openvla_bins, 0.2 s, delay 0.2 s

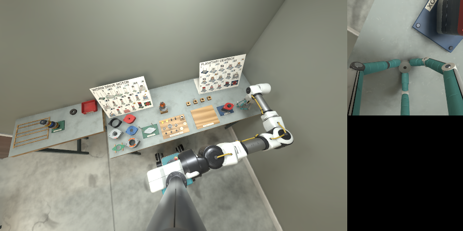R 628 -81 1090, 1 36 93, -32 -89 34, 20, tips 0 -17 199, 14 8 200, -15 9 199. Base. Camera 1012, -1 -36 -93

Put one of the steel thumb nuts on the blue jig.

119 122 108 130 128 127 8 128 128 128 128 128 128 128 128 128 128 128 128
